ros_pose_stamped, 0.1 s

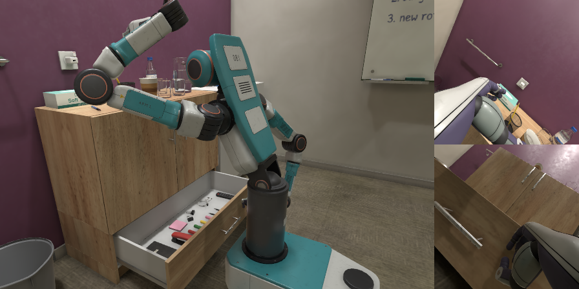R 215 -256 201, 64 17 -74, 72 19 67, 3, tips 18 32 104, 18 64 105, 6 36 87, -9 31 78, -18 32 70. L 452 157 1080, 65 -71 -27, -73 -69 4, 93, tips 15 10 122, 21 -103 119, 4 -105 123, -13 -106 119, -28 -101 98. Camera -311 903 993, 49 -81 -31, -86 -51 -1
right_pose: {position: {x: 0.2148, y: -0.2559, z: 0.2007}, orientation: {x: 0.569, y: 0.741, z: 0.284, w: 0.217}}
right_gripper: {position: 0.0033}
right_thumb: {thumb_x: 0.0177, thumb_y: 0.0316, thumb_z: 0.1039}
right_index: {index_x: 0.0184, index_y: 0.0636, index_z: 0.1053}
right_middle: {middle_x: 0.0062, middle_y: 0.0363, middle_z: 0.0868}
right_ring: {ring_x: -0.0086, ring_y: 0.0315, ring_z: 0.0783}
right_little: {little_x: -0.0180, little_y: 0.0321, little_z: 0.0702}
left_pose: {position: {x: 0.4520, y: 0.1570, z: 1.0802}, orientation: {x: 0.738, y: -0.304, z: 0.547, w: 0.255}}
left_gripper: {position: 0.0931}
left_thumb: {thumb_x: 0.0150, thumb_y: 0.0097, thumb_z: 0.1220}
left_index: {index_x: 0.0213, index_y: -0.1034, index_z: 0.1191}
left_middle: {middle_x: 0.0040, middle_y: -0.1049, middle_z: 0.1229}
left_ring: {ring_x: -0.0126, ring_y: -0.1056, ring_z: 0.1194}
left_little: {little_x: -0.0284, little_y: -0.1015, little_z: 0.0984}

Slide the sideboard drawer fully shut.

right_pose: {position: {x: 0.2265, y: -0.2560, z: 0.2003}, orientation: {x: 0.569, y: 0.741, z: 0.284, w: 0.216}}
right_gripper: {position: 0.0031}
right_thumb: {thumb_x: 0.0177, thumb_y: 0.0317, thumb_z: 0.1039}
right_index: {index_x: 0.0185, index_y: 0.0629, index_z: 0.1050}
right_middle: {middle_x: 0.0061, middle_y: 0.0365, middle_z: 0.0869}
right_ring: {ring_x: -0.0086, ring_y: 0.0313, ring_z: 0.0776}
right_little: {little_x: -0.0177, little_y: 0.0323, little_z: 0.0710}
left_pose: {position: {x: 0.4525, y: 0.1569, z: 1.0797}, orientation: {x: 0.738, y: -0.304, z: 0.546, w: 0.255}}
